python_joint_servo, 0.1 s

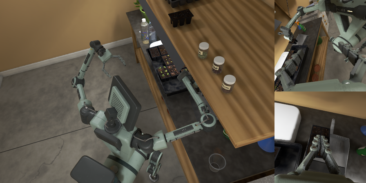R joints 102 49 -93 98 -130 100 92, 675 -364 150, 48 -57 -66, -76 -65 1, 2. L joints 74 55 -27 99 -40 103 -55, 412 181 320, -24 -81 -54, -87 42 -25, 116. Torso joints 272. Camera -306 -531 1301, 49 40 -77, 50 -86 -12
right.servo_j([1.776, 0.852, -1.620, 1.704, -2.277, 1.743, 1.600])
right.gripper.move(0.002)
left.servo_j([1.293, 0.952, -0.470, 1.724, -0.692, 1.795, -0.960])
left.gripper.move(0.116)
torso.move(0.272)

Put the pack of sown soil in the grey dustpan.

right.servo_j([1.723, 0.855, -1.632, 1.689, -2.304, 1.704, 1.635])
right.gripper.move(0.000)
left.servo_j([1.293, 0.952, -0.470, 1.724, -0.691, 1.796, -0.961])
